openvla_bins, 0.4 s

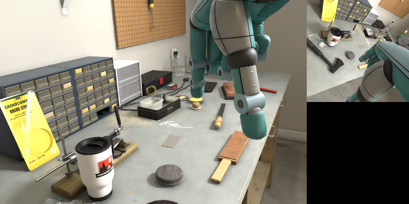R 78 -1 302, 6 94 33, -24 -30 92, 81, tips 18 -13 147, 18 121 149, 7 52 90, -12 48 79, -26 45 74. Camera 441, -6 -94 -33

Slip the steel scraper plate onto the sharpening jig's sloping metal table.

127 132 166 127 114 125 138 128 139 129 129 116 128 128 128 128 128 128 128 128 128 128
